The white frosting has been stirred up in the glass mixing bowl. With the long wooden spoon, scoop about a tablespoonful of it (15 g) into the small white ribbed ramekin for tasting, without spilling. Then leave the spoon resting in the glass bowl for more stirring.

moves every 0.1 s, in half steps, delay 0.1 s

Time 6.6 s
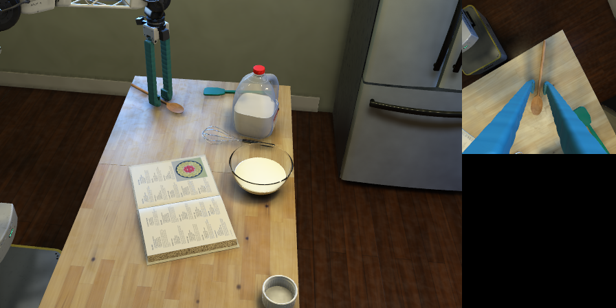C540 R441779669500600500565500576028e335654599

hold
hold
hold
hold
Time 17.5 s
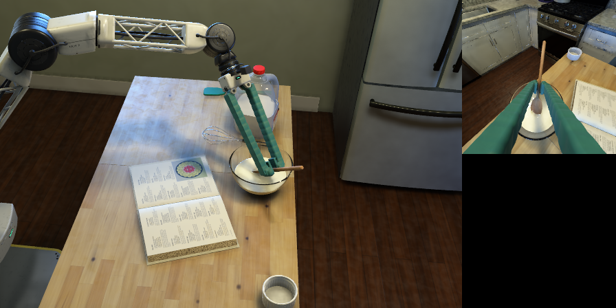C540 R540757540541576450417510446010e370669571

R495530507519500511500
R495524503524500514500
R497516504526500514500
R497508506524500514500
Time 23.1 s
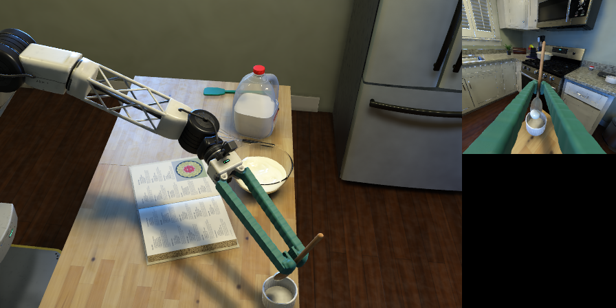C540 R544736435556530423419504442009e364664536

R499500496498500500500
hold
R500500500
hold
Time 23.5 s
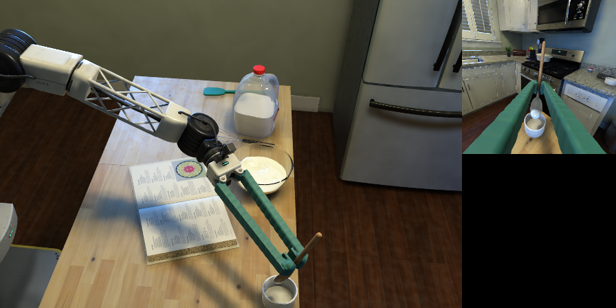C540 R544736435556529423419504442009e364664536

hold
hold
hold
hold
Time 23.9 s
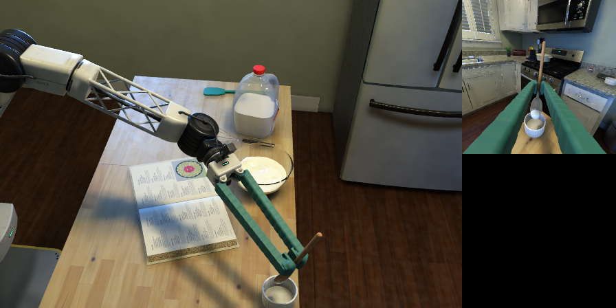C540 R544736435556529423419504442009e364664536

hold
hold
hold
hold
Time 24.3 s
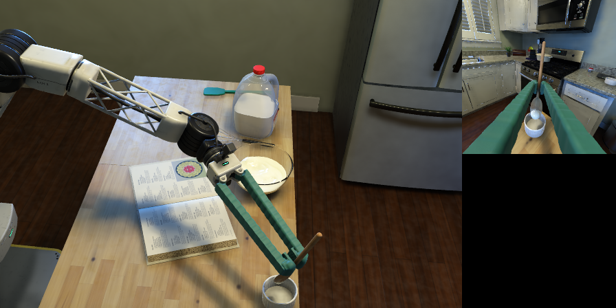C540 R544736435556529423419504442009e364664536

hold
hold
hold
hold
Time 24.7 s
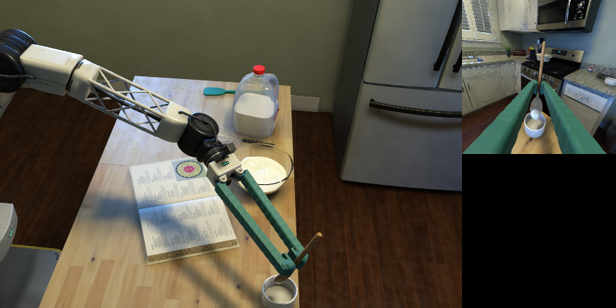C540 R544736435556529423419504442009e364664536

hold
R497506504498500500500
R495512507494500497500
R492522511489500494500
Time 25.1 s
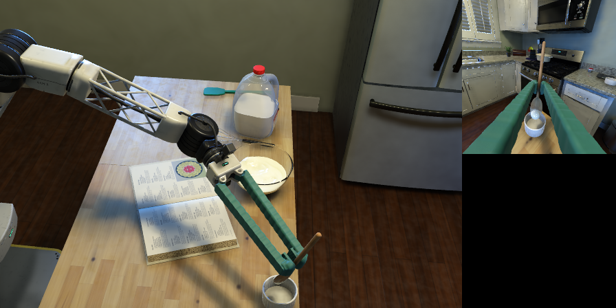C540 R543737436557527422419503442009e364664536

R490530515487502492500
R491534519487502492500
R491530519487502494500
R492524515491502495500
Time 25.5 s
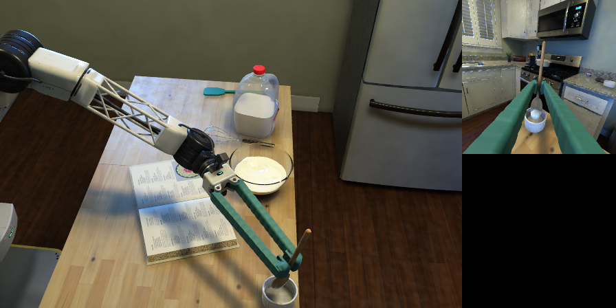C540 R541743439558518420419502442009e366666538

R492518513492500497500
R492516513494500497500
R492516513494500497500
R495512509
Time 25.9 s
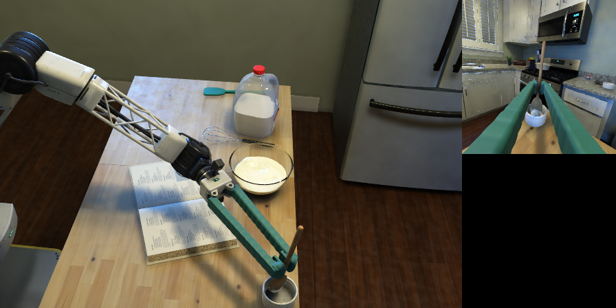C540 R540747442558512420419501441009e369668539

R495510505498502500500
R497504504
hold
R502498498
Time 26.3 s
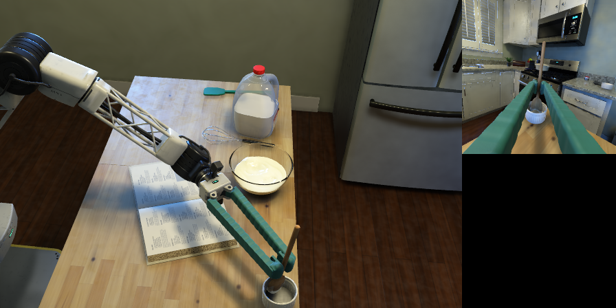C540 R539749443558510419418501442009e371669540

R503498496
R503498492498498498500
R506498489
R508498487
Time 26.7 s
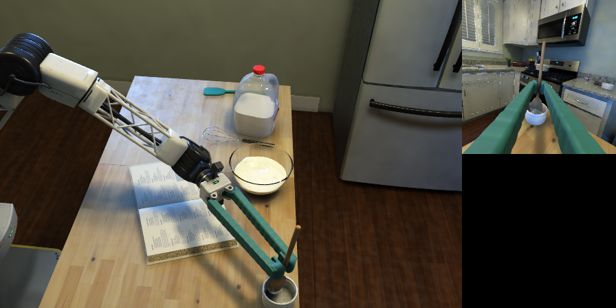C540 R540749442558509419419501442009e371669540

R506498487498500500500
R506498485
R506498483498500498500
R506498485496500497500
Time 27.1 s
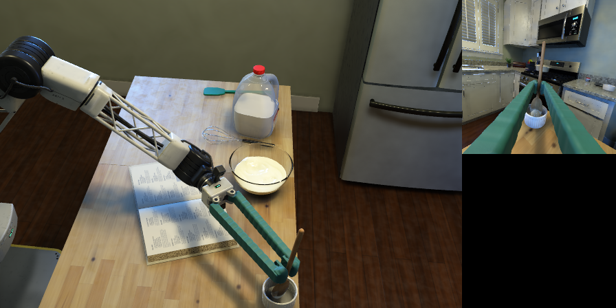C540 R542748438558508419419501442009e373671538

R508498487
R508500487
R508500489498500500500
R505500493
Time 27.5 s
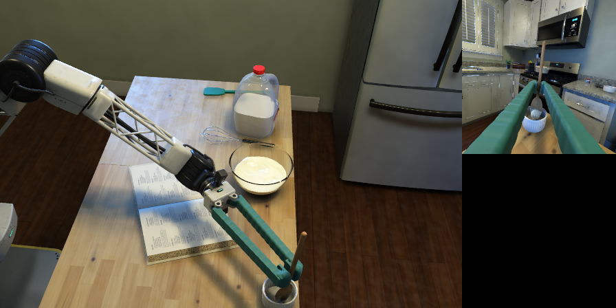C540 R543748436558507419419501442009e374672537

hold
R500496500
R500492500
R500484500502500500500
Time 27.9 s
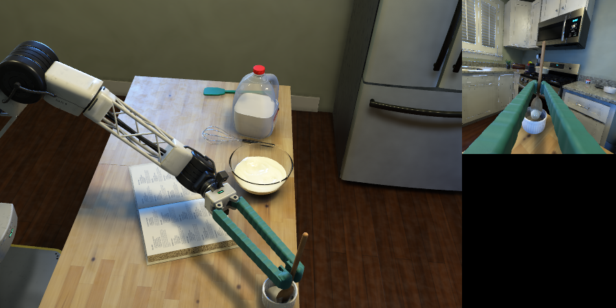C540 R543748435558506419419500442009e375672536

R500476498504500501500
R500470498508500503500
R503466494511500506500
R503460490517500510500
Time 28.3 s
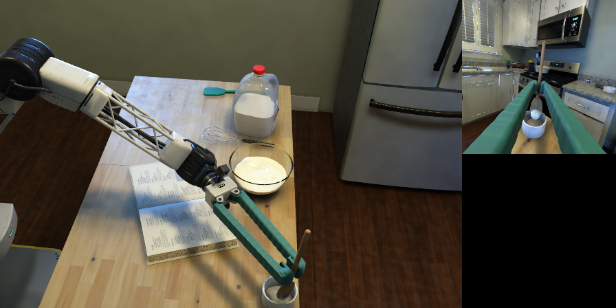C540 R544743434558510419419501442009e372670536

R504460488520500513500
R503466492519498511500
R503476496515498506500
R502486498
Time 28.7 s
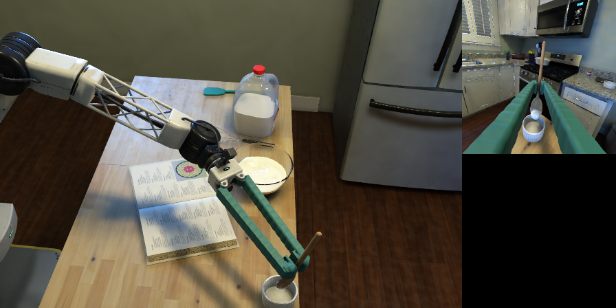C540 R545735433556526421418503443009e365665535

hold
hold
hold
R495506505496500497500
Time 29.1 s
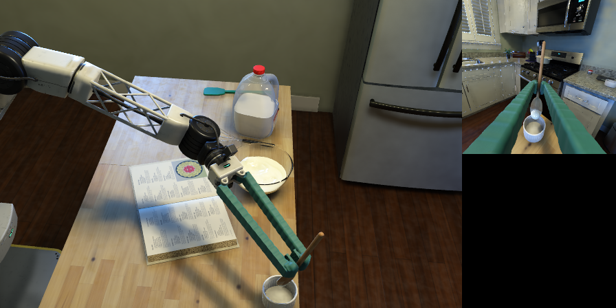C540 R545735433557527422418503442009e365665535

R492512513492500497500
R487520522485500494500
R482526530481502489500
R481530532480502487500
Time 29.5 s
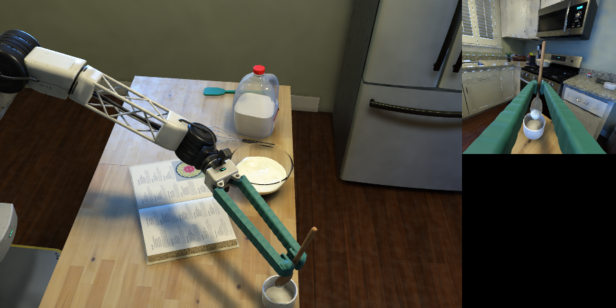C540 R543738436558519421419502442009e365665537

R486530530481502489500
R488526525485502492500
R491522519489502494500
R492522513490502497500
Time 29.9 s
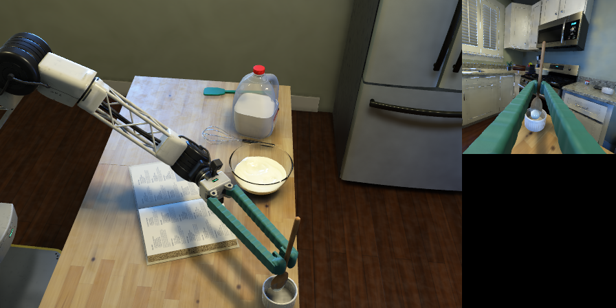C540 R540744442558504419419501441009e370668540

R492520513492500497500
R492514515494500497500
R492508513
R495504509
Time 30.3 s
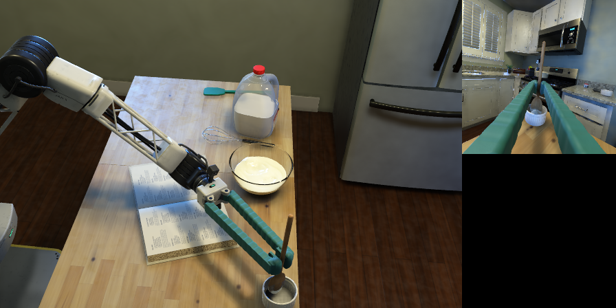C540 R538747445559499419419500441009e374671541

R495502505
hold
hold
hold
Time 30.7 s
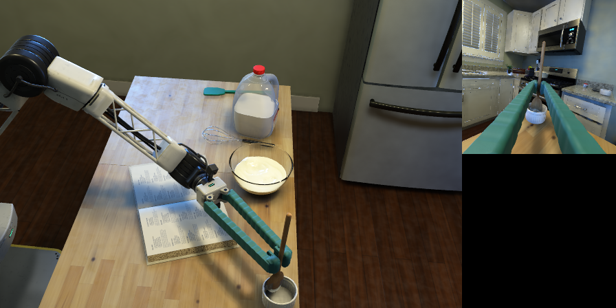C540 R537748446558499419419499442009e374671542

R500500500
R500502500
hold
R500504500
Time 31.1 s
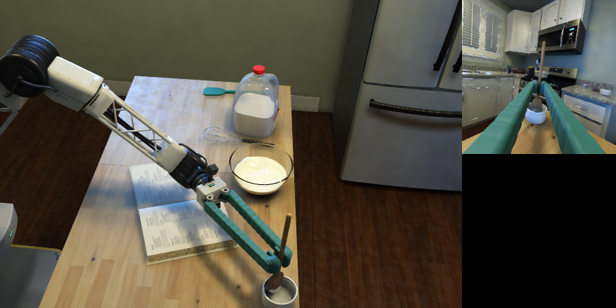C540 R537748446558499419419499442009e374671542

hold
R500504500
hold
R500504500
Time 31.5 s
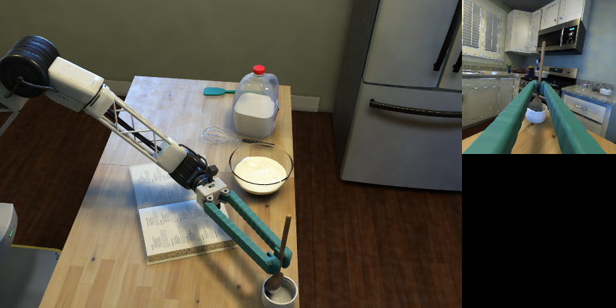C540 R537749446558499419419499442009e374671542

hold
R500500500
hold
hold
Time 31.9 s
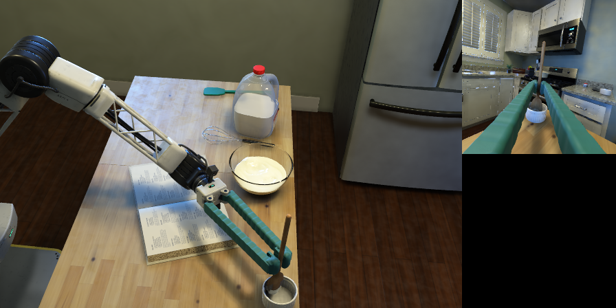C540 R537749446558499419419499442009e374672542

hold
hold
hold
R500500498
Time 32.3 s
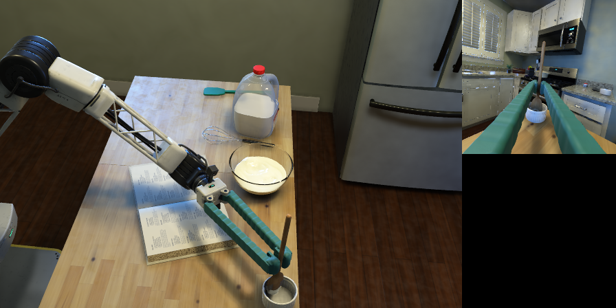C540 R537749446558499419419499442009e374672542

R503498496
R505498493
R506498489
R506498485
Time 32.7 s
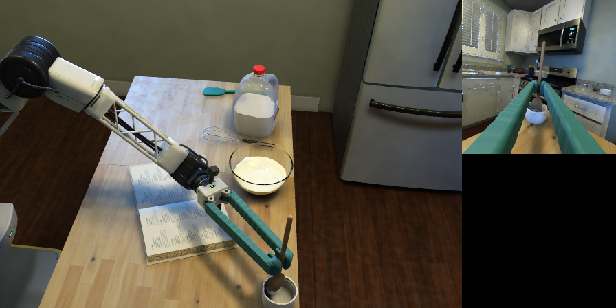C540 R538749445558499419419499442009e375672541

R508498485
R510500485
R508498485
R508498485
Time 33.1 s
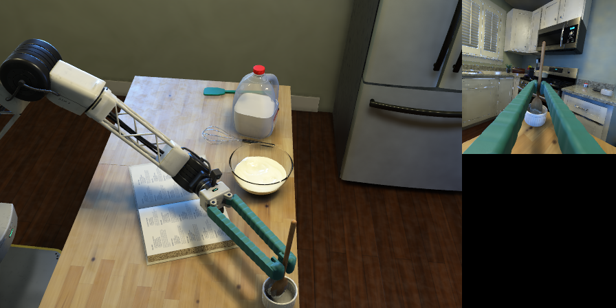C540 R540749442558499419419499442009e376673540

R508498485
R508500485
R508498485
R506498489
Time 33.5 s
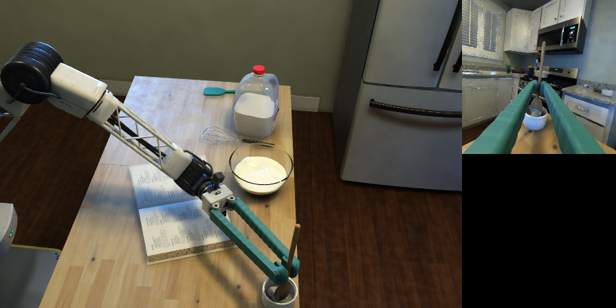C540 R542749439558499419419499442009e377674538

R503498490
hold
hold
R500494500
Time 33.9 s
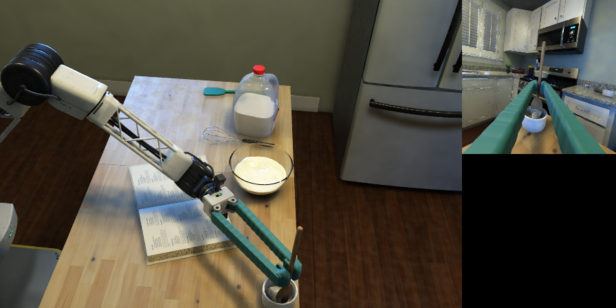C540 R542749437558499419419499442009e377674537

R502488500502500500500
R502480498506500501500
R503474496508500503500
R503468492509500505500
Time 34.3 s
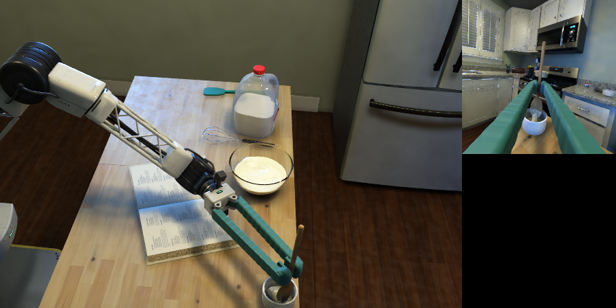C540 R543746437558501419419500442009e376673537

R503466490513500508500
R504464486520500513500
R506462483528498516500
R508468487526498514500
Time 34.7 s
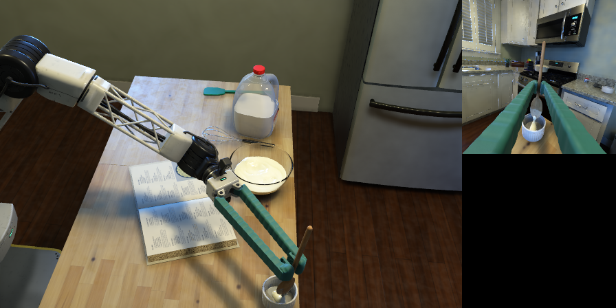C540 R544738433556518419418502443009e368667536

R507480493519496509500
R505490497
hold
R500500500
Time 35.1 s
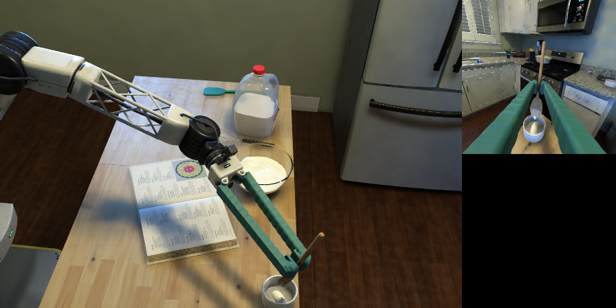C540 R545735432557527422419503442009e365665535

hold
hold
hold
hold
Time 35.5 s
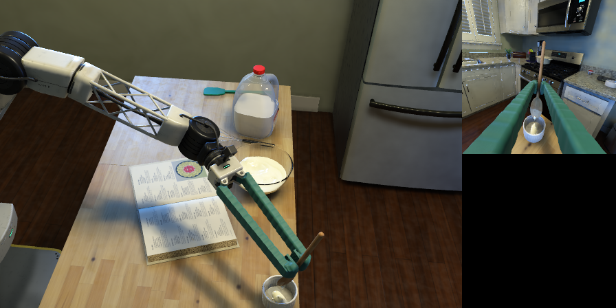C540 R545735432557526422419503442009e365665535

hold
hold
hold
hold
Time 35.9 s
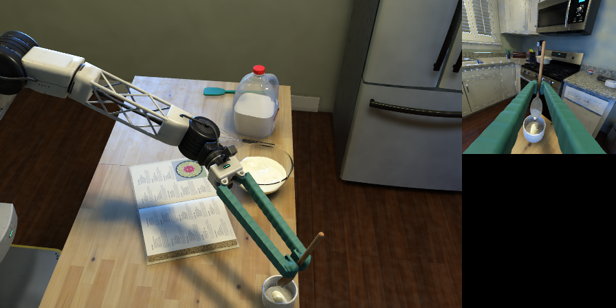C540 R545735432557526422419503442009e365665535

hold
hold
hold
hold
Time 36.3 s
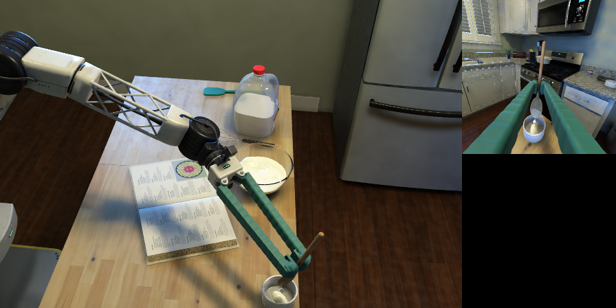C540 R545735432557526422419503442009e365665535

hold
hold
hold
hold
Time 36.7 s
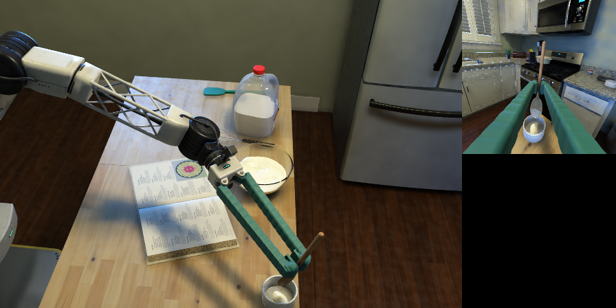C540 R545735432557526422419503442009e365665535

hold
hold
hold
hold
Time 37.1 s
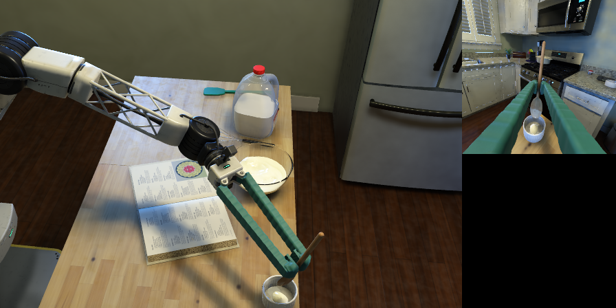C540 R545735432557526422419503442009e365665535

hold
hold
R501498508504500503500
R501496518507502505500
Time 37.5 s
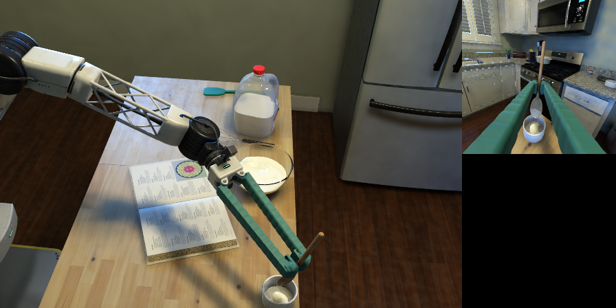C540 R545735433557527422419503442009e365665535

R503494537515502508500
R505494551523500511500
R505492561526500514500
R507494566528498516500
